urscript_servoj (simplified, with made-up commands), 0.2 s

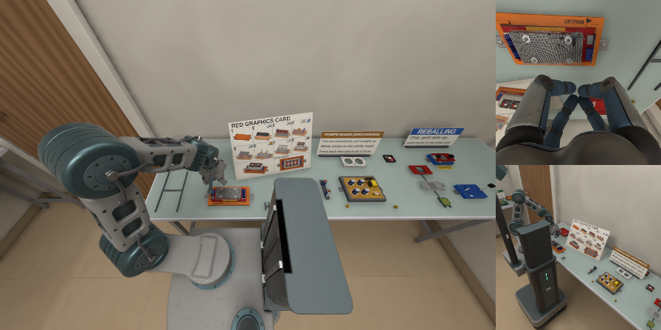R joints 5 119 9 130 -13 26 -74, 88 -348 106, 4 -32 -95, 73 -64 24, 12, tips 0 -19 154, 12 0 152, 0 12 153, -13 0 152. Torso joints 582. Base. Head -90 52. Camera -60 88 747, 0 -62 -79, -100 0 0
servoj([0.0910, 2.0698, 0.1590, 2.2719, -0.2296, 0.4502, -1.2903])
rq_move(236)
set_thumb([0.000, -0.019, 0.154])
set_index([0.012, 0.000, 0.152])
set_middle([0.000, 0.012, 0.153])
set_ring([-0.013, 0.000, 0.152])
set_torso([0.582])
set_base([0.000, 0.000, 0.0000])
set_head([-1.5706, 0.9070])

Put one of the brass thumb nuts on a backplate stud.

servoj([0.0464, 1.9946, 0.2104, 2.2325, -0.2158, 0.3912, -1.6367])
rq_move(223)
set_thumb([0.000, -0.024, 0.157])
set_index([0.024, 0.000, 0.157])
set_middle([0.000, 0.023, 0.158])
set_ring([-0.024, 0.000, 0.157])
set_base([0.000, 0.000, -0.0002])
